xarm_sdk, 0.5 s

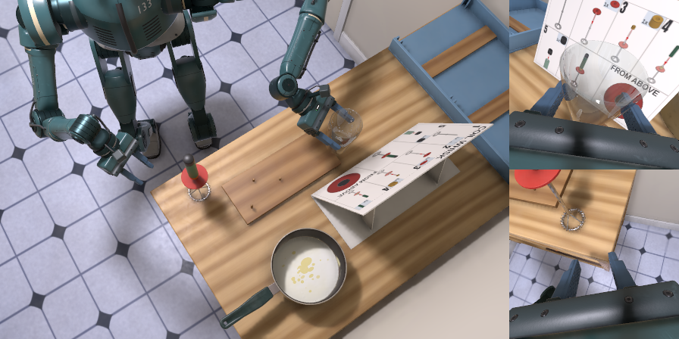R 493 -39 90, 39 48 -78, 77 -64 -1, 45. L 516 517 162, 57 69 -44, 77 -64 0, 82. Base. Camera 975 158 1331, -32 8 -94, 21 98 1
right.set_servo_cartesian([492.9, -39.0, 90.2, -179.2, -38.6, 49.6])
right.set_gripper_position(347)
left.set_servo_cartesian([516.2, 517.0, 162.5, -179.6, -63.7, 50.1])
left.set_gripper_position(632)
base.move(0.0, 0.0, 0.0)

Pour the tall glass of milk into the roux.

right.set_servo_cartesian([492.6, -39.2, 90.3, -179.2, -38.6, 49.6])
left.set_servo_cartesian([465.3, 597.3, 134.8, -179.7, -63.6, 71.3])
left.set_gripper_position(572)
base.move(0.2, 0.0, 0.0)
